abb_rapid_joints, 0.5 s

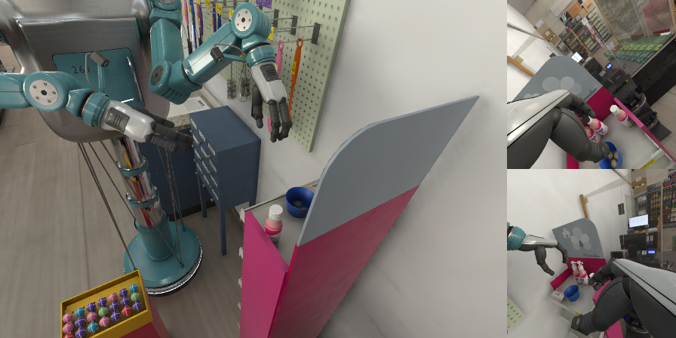R joints 85 21 -91 91 -115 27 -89, 499 114 271, -18 81 -56, 98 20 -2, 63, tips 15 8 125, 21 86 126, 4 86 125. L joints 62 -18 36 93 -26 -98 -36, 574 300 273, 8 0 -100, -100 0 -8, 53, tips 16 -14 124, 21 -81 125, 4 -82 125. Torso joints 626. Camera 981 17 581, -64 40 -66, 49 87 5
T_ROB_R: MoveAbsJ [85.1,21.5,-90.8,91.2,-114.6,26.9,-88.7], vmax, fine, tool0;
T_ROB_R: g_MoveTo 63.0;
T_ROB_R: Set_thumb [15.3,8.3,124.6];
T_ROB_R: Set_index [21.1,86.4,125.8];
T_ROB_R: Set_middle [4.1,86.2,125.3];
T_ROB_L: MoveAbsJ [61.7,-18.1,36.1,92.8,-26.4,-98.4,-35.7], vmax, fine, tool0;
T_ROB_L: g_MoveTo 52.5;
T_ROB_L: Set_thumb [15.5,-14.2,124.2];
T_ROB_L: Set_index [21.1,-81.3,125.4];
T_ROB_L: Set_middle [4.2,-82.3,125.1];
Set_torso [625.6];

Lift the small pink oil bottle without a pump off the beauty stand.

T_ROB_R: MoveAbsJ [68.8,7.5,-98.1,70.5,-117.7,-17.2,-83.8], vmax, fine, tool0;
T_ROB_R: g_MoveTo 64.5;
T_ROB_R: Set_thumb [15.3,6.9,124.6];
T_ROB_R: Set_index [21.1,86.9,125.8];
T_ROB_R: Set_middle [4.1,86.5,125.3];
T_ROB_L: MoveAbsJ [58.5,-6.3,18.9,66.1,-10.3,-77.1,-14.9], vmax, fine, tool0;
T_ROB_L: g_MoveTo 55.7;
T_ROB_L: Set_thumb [15.4,-11.4,124.4];
T_ROB_L: Set_index [21.0,-82.0,125.3];
T_ROB_L: Set_middle [4.2,-82.2,125.1];
